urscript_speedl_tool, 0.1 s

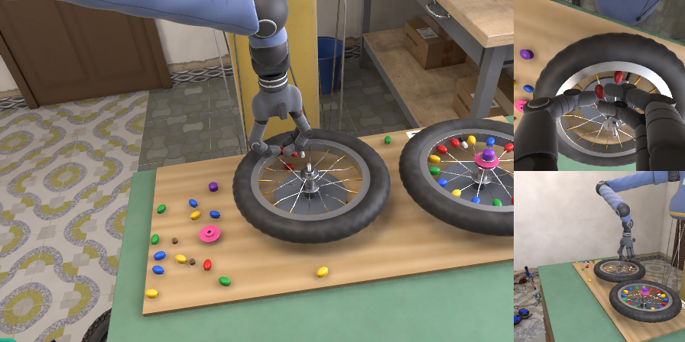R -16 679 809, 2 100 -3, 95 -1 30, 4, tips 0 -16 159, 15 15 161, -15 7 158. Camera 789, -8 67 74, 99 11 0

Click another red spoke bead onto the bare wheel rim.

speedl(in_tool([0.039, -0.012, 0.013, 0.11, 0.04, 0.10]), a=5)
rq_move(255)
set_thumb([0.000, 0.000, 0.000])
set_index([0.000, 0.000, 0.000])
set_middle([0.000, 0.000, 0.000])
